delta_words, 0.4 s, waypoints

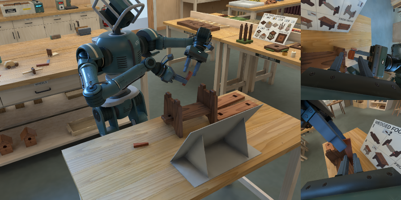R 148 550 1227, 85 50 13, 15 0 -99, 14. L 178 512 1244, -38 79 -49, -85 -50 -14, 45. Base. Camera 1726, -2 47 88, 100 4 0

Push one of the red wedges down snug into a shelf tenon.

R right 0 close 14 L left 1 down 1 near 1 tipaway 0 close 40 B500500500
